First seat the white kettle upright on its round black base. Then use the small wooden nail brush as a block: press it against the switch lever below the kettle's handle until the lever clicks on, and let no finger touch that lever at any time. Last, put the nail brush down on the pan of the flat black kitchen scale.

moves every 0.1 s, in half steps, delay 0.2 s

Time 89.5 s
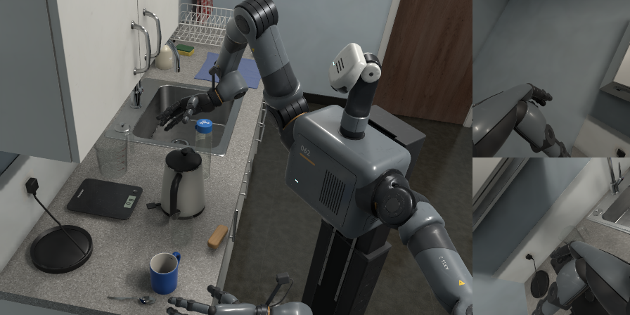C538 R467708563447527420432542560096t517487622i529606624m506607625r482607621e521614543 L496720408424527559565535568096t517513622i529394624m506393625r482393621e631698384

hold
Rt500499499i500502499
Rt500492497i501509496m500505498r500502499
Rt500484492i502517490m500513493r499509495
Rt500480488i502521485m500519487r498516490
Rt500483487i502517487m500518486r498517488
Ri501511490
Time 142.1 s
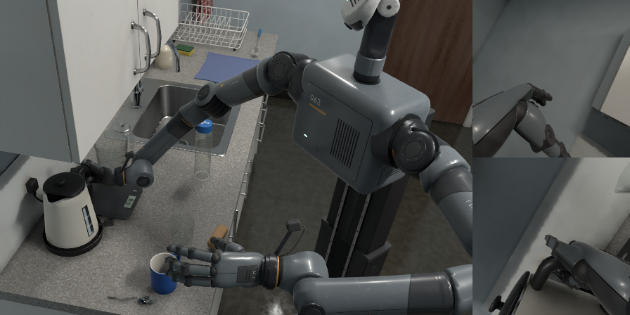C538 R391751533437491423422511562000t568595578i524543578m506535557r487541565e498694573 L496681408424527559565535568096t517513622i529394623m506393625r482393621e631660384

R505500480500512498500
R503502476500512498500
R501502474500512498500
R501502474500514498500
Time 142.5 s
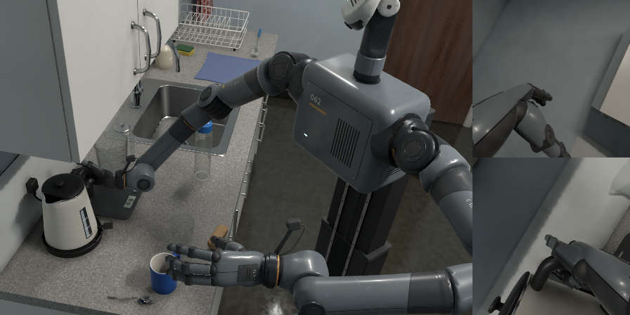C538 R392751531431491428428511568000t568595578i524543578m506535557r487541565e499696573 L496681408424527559565535567096t517513622i529394623m506393625r482393621e631659384

R501502476500514498500
R499502476500514498500r500502496
R497502478500512498500
R497502482500512498500 L498500500
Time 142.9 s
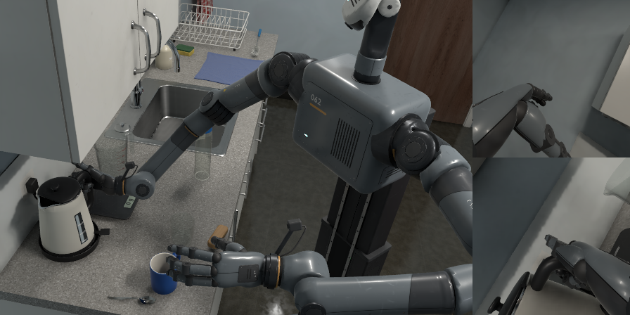C538 R392751527425491435434510575000t568595578i524543578m506535557r487541565e501699570 L496681408424527559565535568096t517513622i529394623m506393625r482393621e632659384

R497502484500510498500
R497502486500506498500
R497502490500504498500
R498502494
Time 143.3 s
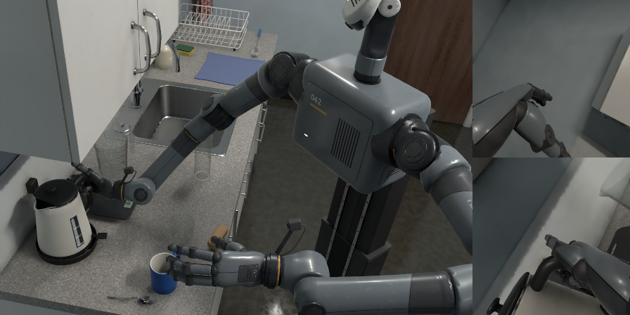C538 R392751524420491440440510579000t568595578i524543578m506535557r487541565e502702567 L496681408424527559565535568096t517513622i529394623m506393625r482393621e632660384

hold
hold
R498502496 L500500498
R498502498
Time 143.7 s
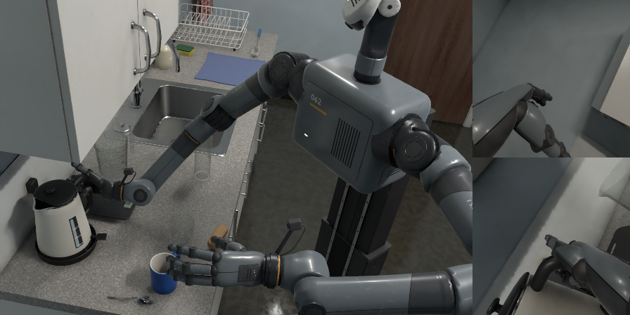C538 R392751524420491441441511580000t568595578i524543578m506535557r487541565e502702566 L496681408424527559565535568096t517513622i529394623m506393625r482393621e631660384

R500502502
R500502506
R500500506
R502500506 L500500500
